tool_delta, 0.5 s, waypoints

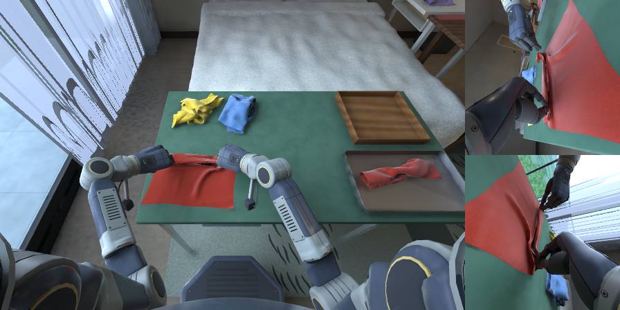R -11 610 385, 0 82 58, -96 -17 23, 0, tips 9 50 122, 20 44 122, 6 44 69, -10 41 62, -21 40 56. L -230 622 388, 0 82 57, -95 18 -25, 0, tips 15 -41 123, 16 -55 124, 6 -45 63, -10 -43 56, -22 -42 51. Base. Head 0 57. Camera 1452, 0 83 56, 100 0 0

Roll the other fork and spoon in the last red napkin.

R500500500500500500519t502473503i499526503m500500505r500500503l500499504 L500500500500500500518t499518502i499485502m500502510r500502509l501503508 B500500500
